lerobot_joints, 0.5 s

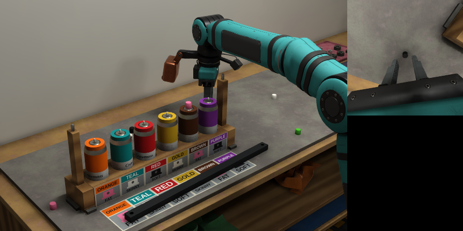R joints 28 17 78 0 85 -51, 738 -366 68, 0 0 -100, -38 92 0, 33. Base. Camera 29 897 738, 49 -75 -44, -84 -55 -1
{"j1.pos": 28.4, "j2.pos": 16.9, "j3.pos": 77.8, "j4.pos": 0.1, "j5.pos": 85.2, "j6.pos": -51.0, "grip.pos": 30, "forward.pos": 0.0, "left.pos": 0.0, "turn_left.pos": 0.0}

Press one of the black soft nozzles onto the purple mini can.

{"j1.pos": 28.4, "j2.pos": 16.9, "j3.pos": 80.9, "j4.pos": 0.0, "j5.pos": 82.0, "j6.pos": -50.9, "grip.pos": 30, "forward.pos": 0.1, "left.pos": 0.0, "turn_left.pos": 0.0}
